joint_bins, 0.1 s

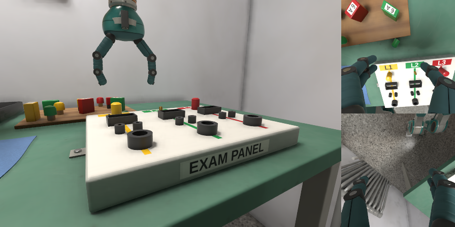R joints 46 125 11 131 -50 86 142, 334 -286 155, 0 0 -100, 0 100 0, 126, tips 0 -75 146, 12 74 147, -12 74 147. L joints 116 73 -64 100 -81 101 -2, 533 221 107, 2 1 -100, 54 -84 0, 95, tips 0 58 145, 12 -54 146, -12 -55 147. Torso joints 326. Base. Head 14 12. Camera 178 23 101, 95 24 -20, 25 -97 0

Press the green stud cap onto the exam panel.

128 128 128 128 128 128 128 255 128 128 128 128 128 128 128 128 128 128 129 128 130 126 127 126 160 128 126 128 128 130 128 128 131 128 128 128 128 128 128 128
